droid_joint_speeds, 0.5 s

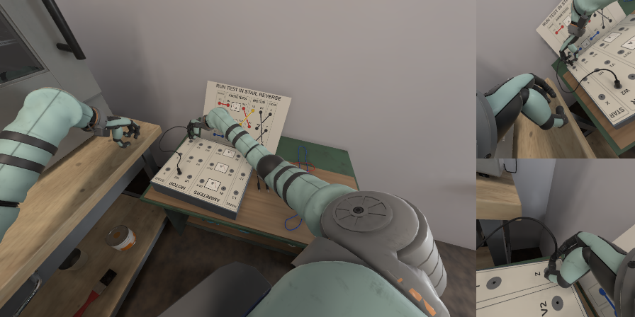R joints 53 28 -8 57 68 -62 31, 705 -228 113, 9 49 -87, 100 -7 6, 2, tips 15 27 90, 15 47 92, 5 37 53. L joints 78 18 -34 58 86 -85 18, 641 -17 225, -7 -6 -100, -66 75 0, 11, tips 14 -22 90, 14 -57 92, 6 -36 62. Torso joints 218. Base. Head -36 41. Camera 144 -50 613, 50 -44 -75, -57 -81 9

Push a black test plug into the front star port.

[0.01, -0.02, 0.01, -0.08, 0.03, 0.05, -0.08, 1.00, 0.000, 0.000, 0.000, 0.000, 0.000, 0.000, 0.000, 0.000, 0.000, 0.00, 0.00, 0.00, 0.00, 0.00, 0.00, 0.00, 0.86, 0.000, 0.000, 0.000, 0.000, 0.000, 0.000, 0.000, 0.000, 0.000, 0.000, 0.000, 0.000, 0.000, 0.00, 0.00]
